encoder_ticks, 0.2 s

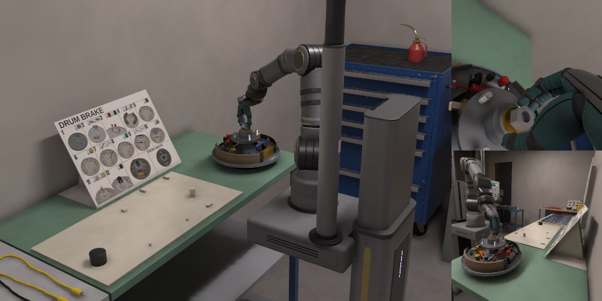R joints 67 13 36 109 -13 26 5, 460 -245 1005, -3 1 -100, 87 -49 -3, 35, tips 12 15 105, 20 63 106, 5 64 105. Torso joints 547. Base. Camera -596 1320 1689, 55 -74 -38, -81 -58 -3
2806,2196,2458,3286,1905,2339,2110,35,12,15,105,20,63,106,5,64,105,547,0,0,2048

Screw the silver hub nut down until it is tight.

3054,2353,2699,3192,2085,2455,1543,35,13,16,105,20,63,106,5,63,105,547,0,0,2048
